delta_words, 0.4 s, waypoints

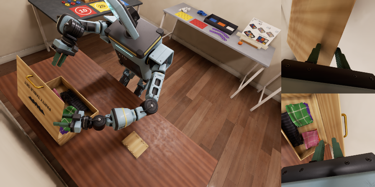R -341 601 631, -42 77 -48, -49 -64 -59, 22. L -292 760 385, -100 -5 -4, 4 -16 -99, 41. Base. Camera 1005, 15 76 63, 98 -19 0

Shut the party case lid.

R right 0 L right 5 down 3 away 7 tipnear 2 tipleft 2 B500500500
